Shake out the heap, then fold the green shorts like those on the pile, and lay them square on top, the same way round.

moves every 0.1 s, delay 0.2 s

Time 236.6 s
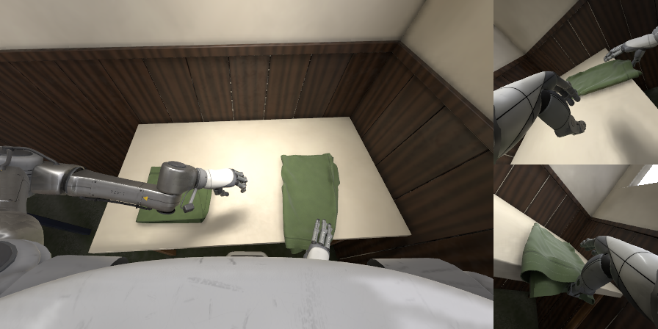C557 R571686278526579555534439571095t516532632i527640620m505646625r485641619e582617166 L496650316524597507408525471043t514479634i525420635m506420635r489420631e378582296

hold
R500500497
R500501495
R500503492
R499505491
R498507491
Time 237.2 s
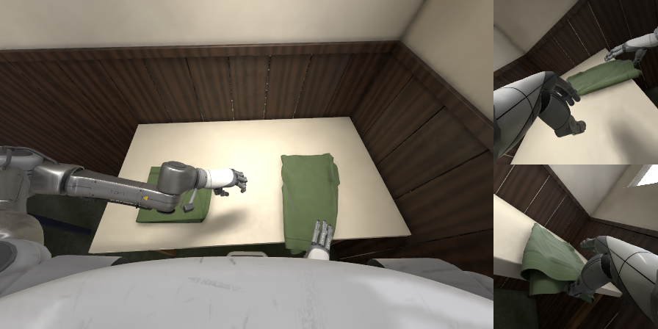C557 R571687277526579555534439571095t516532632i527640620m505646625r485641619e582617166 L496650316524597507408525471043t514479634i525420635m506420635r489420631e378582296

R498510491
R498512493
R498513496
R497513500e495507506
R497512504e494508507
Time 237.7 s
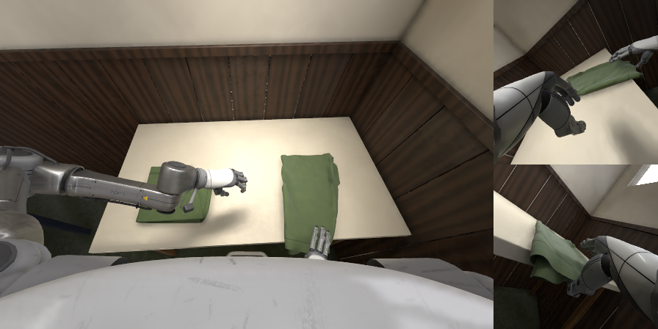C557 R570692273526579556534438571095t516532631i527640620m505646625r485641619e583617167 L496650316524597507408525471043t514479634i525420635m506420635r489420631e378582296

R499508507e496507508
R500503509
R500500510
R501499511
R501499509
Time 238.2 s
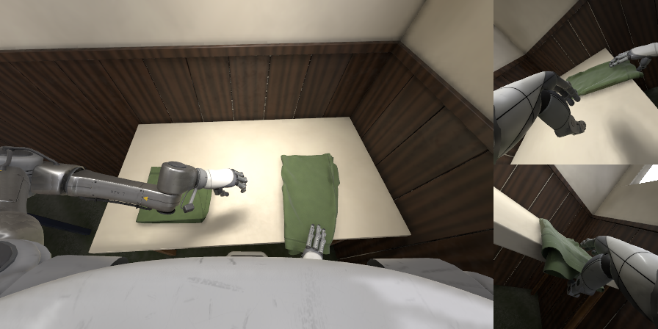C557 R569697276526579556534438571095t516532631i527640620m505646625r485641619e581621170 L496651316524597507408525471043t514479634i525420635m506420635r489420631e378582296

R500499506
hold
hold
hold
hold
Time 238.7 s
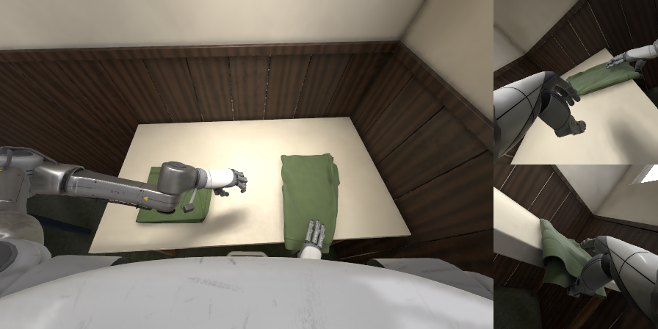C557 R569697281526579555534439571095t516532631i527640620m505646625r485641619e580623172 L496651316524597507408525471043t514479634i525420635m506420635r489420631e378582296

R501498499
R501497499
R501495499
R500493500
R500492500
R501491499
R501490499
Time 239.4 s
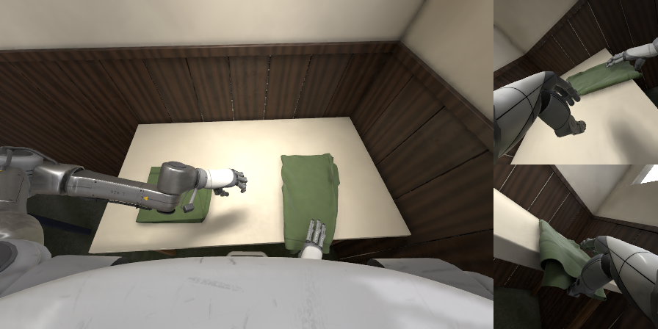C557 R569695280526579555534439571095t516532631i527640620m505646625r485641619e580622171 L496651316524597507408525471043t514479634i525420635m506420635r489420631e378582296

R500490500
R500491499
R500491498
R501492498
R501493498
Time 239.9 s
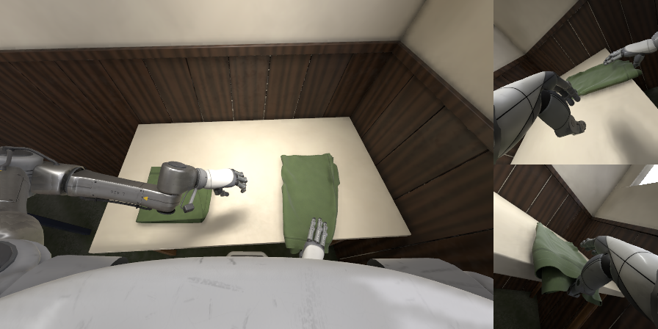C557 R569690281526579555534439571096t516532632i527640620m505646625r485641619e580620169 L496651316524597507408525471043t514479634i525420635m506420635r489420631e378582296

R500495498
R500496499
hold
R501499499
hold
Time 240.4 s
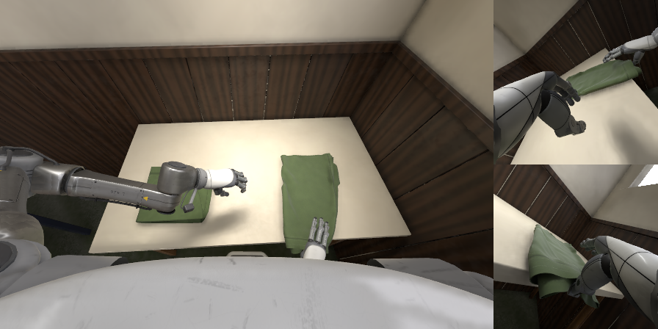C557 R569687280526579555534439571095t516532632i527640620m505646625r485641619e580618167 L496651316524597507408525471043t514479634i525420635m506420635r489420631e378582296

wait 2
Rt497483501i499491506m501488506r502490506
Rt499494500i499488508m501484508r504485508
Rt502514498i500486508m501484507r503485508
Rt503519499i503485508m501484506r501485507
Rt503516498i507484507m503483505r499484506
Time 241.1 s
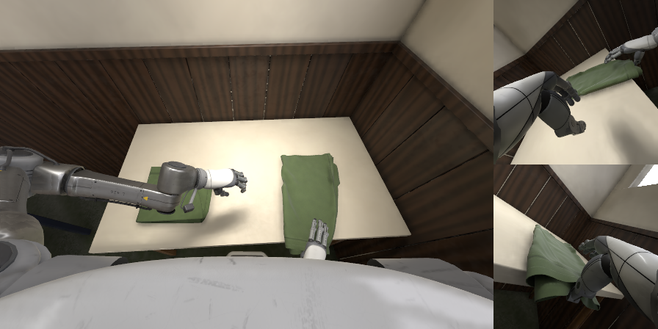C557 R569686280526579555534439571093t514523632i526630626m506633632r488629626e580618167 L496651316524597507408525471043t514479634i525420635m506420635r489420631e378582296

Ri506484506m502483504r498484505
Ri503484505m501483503r499484504
Rt500501500i499484503m500483501r500484503
Ri498484503m499483501r501484502
Rt500501500i497484501m499484499r501484501
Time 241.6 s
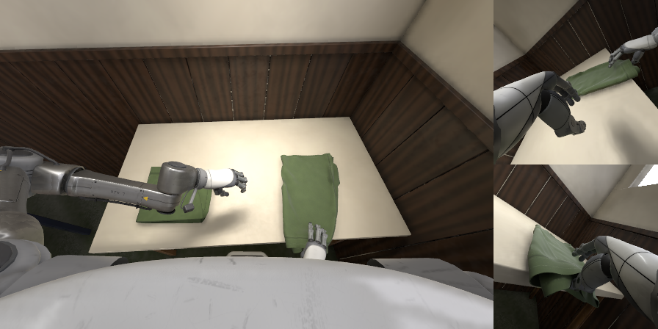C557 R569686280526579555534439571047t518542630i533605637m509606639r486604635e580618167 L496651316524597507408525471043t514479634i525420635m506420635r489420631e378582296

Rt500501500i497484500m499484498r501484499
Ri497484500m499485498r501484499
Rt496479503i497509499m499493497r501481495
Rt496477503i496521497m499494498r501483496
Rt497485503i497517497m499494499r500487497
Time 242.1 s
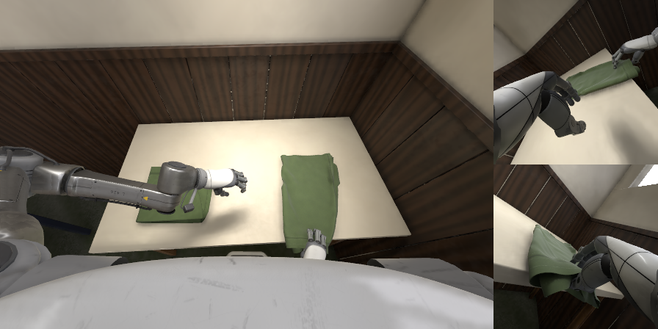C557 R569686280526579555534439571022t517542631i528580639m507580637r488578635e580618167 L496651316524597507408525471043t514479634i525420635m506420635r489420631e378582296

Rt500498501i498507498
Rt501504500i499498499m500495500r500495500
Rt501507500i500496500m500494500r500495500
Ri500496500m500494500r500495500
Rt501505500i500495500m500494500r500494500
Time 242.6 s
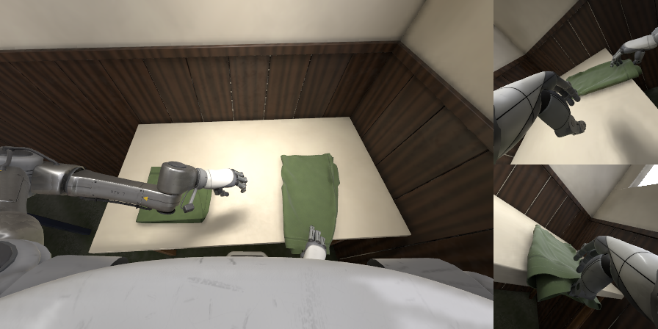C557 R569686280526579555534439571046t514524634i525598636m506573636r488561631e580618167 L496651316524597507408525471043t514479634i525420635m506420635r489420631e378582296

Rt501505500i500496500m500494500r500495500
Rt501505500i500495500m500494500r500495500
Rt501505500i500495500m500494500
Rt501505500i500495500m500494500
Rt501506500i500495500m500494500
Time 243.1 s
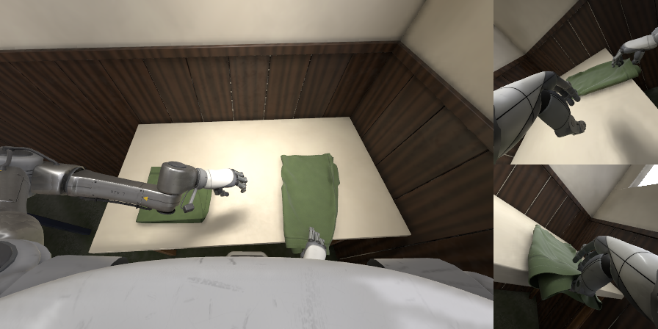C557 R569686280526579555534439571030t515531635i525591636m506564636r488553632e580618167 L496651316524597507408525471043t514479634i525420635m506420635r489420631e378582296

Rt501506500i500495500m500494499
Rt501507499i500495500m500493499
Rt501508499i500495500m500494499
Rt501504499i500495500
Ri500495500
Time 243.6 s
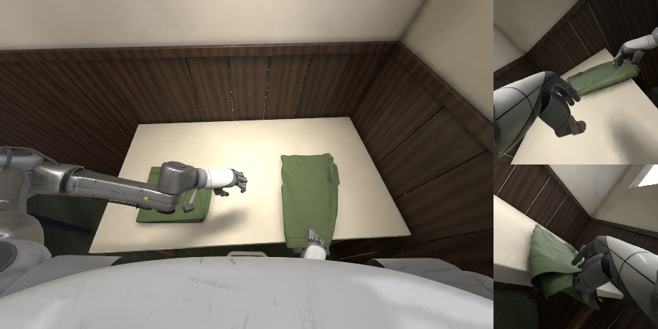C557 R569686280526579555534439571017t516536635i525582636m506555636r488551632e580618167 L496651316524597507408525471043t514479634i525420635m506420635r489420631e378582296

Ri500495500
Ri500495500
Ri500495500
Ri500495500
Ri500495500
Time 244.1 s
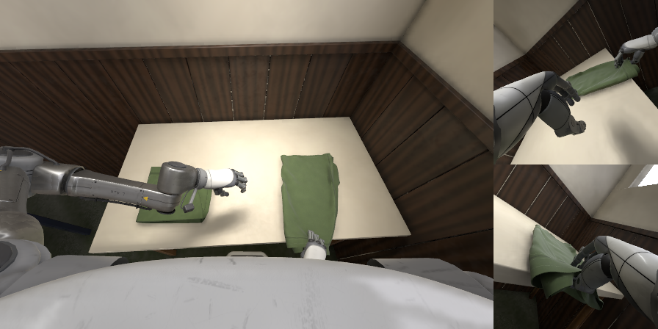C557 R569686280526579555534439571013t516535635i525574636m507555637r488551632e580618167 L496651316524597507408525471043t514479634i525420635m506420635r489420631e378582296

Ri500494500
Ri500494500
Ri500494500
Ri500494500
Ri500494499
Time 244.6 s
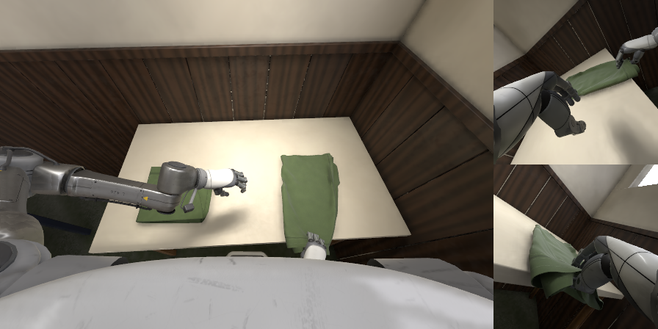C557 R569686280526579555534439571009t516535635i525566636m507555637r488551632e580618167 L496651316524597507408525471043t514479634i525420635m506420635r489420631e378582296

Ri500494499
Ri500494500
hold
Ri500494499
Rt501506499i499496499
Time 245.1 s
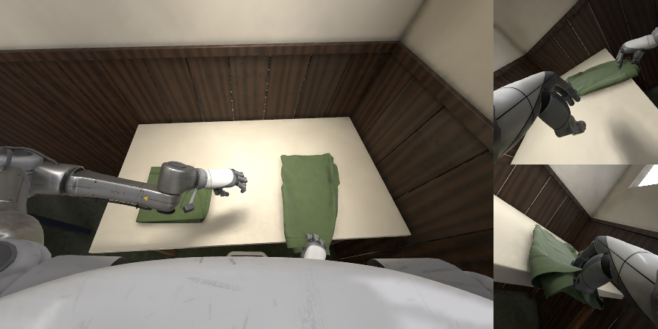C557 R569686280526579555534439571005t516535635i525558636m507554637r488551632e580618167 L496651316524597507408525471043t514479634i525420635m506420635r489420631e378582296

Rt502520494i498490496m499493496
Rt504533487i496484493m499489494
Rt506542480i495479489m499486492
Rt505540480
Rt505540480
Rt505540480
Rt505540480m499485492
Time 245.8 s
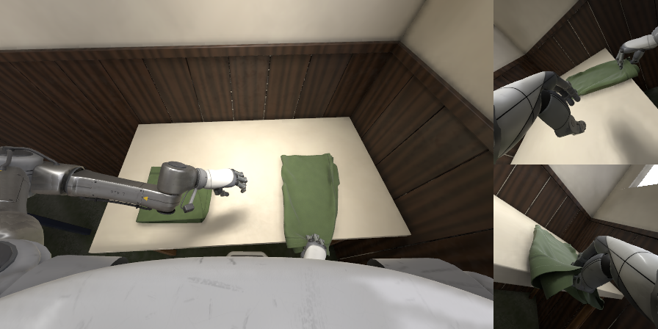C557 R569686280526579555534439571000t516538635i525554635m506554636r488551632e580618167 L496651316524597507408525471043t514479634i525420635m506420635r489420631e378582296

Rt505540480i495479490
R500500500t505540480
R500497500t505540480
R501493500499500500500t505540480e493497495
R501488500498500500500t505540480
R500483500498500500500t505540480
R501479500498500500500t505540480
